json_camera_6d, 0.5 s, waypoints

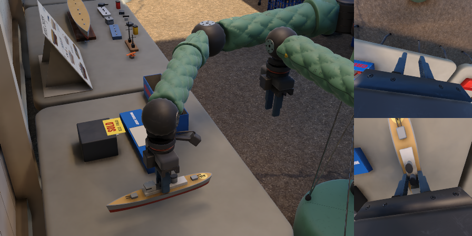R -37 171 1081, 1 84 55, 41 50 -77, 25. L 283 -28 1236, 0 83 55, 32 52 -79, 32. Camera 836, 0 -84 -55
{"right": {"position": [-0.037, 0.171, 1.081], "rotation": [0.914, -0.228, 0.336, 0.406, 0.499, -0.766], "gripper": 0.025}, "left": {"position": [0.283, -0.028, 1.236], "rotation": [0.946, -0.180, 0.269, 0.324, 0.522, -0.789], "gripper": 0.032}}

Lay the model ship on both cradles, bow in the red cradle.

{"right": {"position": [-0.042, 0.051, 1.217], "rotation": [0.599, -0.446, 0.665, 0.801, 0.320, -0.507], "gripper": 0.021}, "left": {"position": [0.282, -0.028, 1.237], "rotation": [0.946, -0.181, 0.270, 0.325, 0.519, -0.790], "gripper": 0.032}}
